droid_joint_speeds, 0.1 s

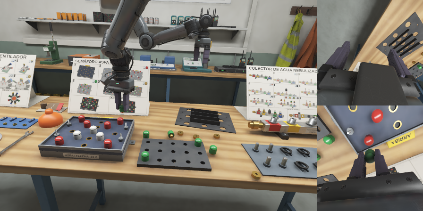R joints -13 74 -97 131 34 -52 10, -33 -288 108, 0 1 -100, -81 58 0, 24. L joints 24 -11 -39 89 16 -115 25, 461 -50 271, 0 0 -100, 0 -100 0, 94. Torso joints 688. Base. Camera -104 -979 399, 30 88 -38, 95 -30 4

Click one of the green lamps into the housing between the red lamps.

[0.07, -0.06, -0.55, -0.17, 0.53, 0.26, 0.48, 0.99, 0.00, 0.00, 0.00, -0.02, 0.00, 0.02, 0.00, 0.00, 0.008, 0.000, 0.000, 0.00]
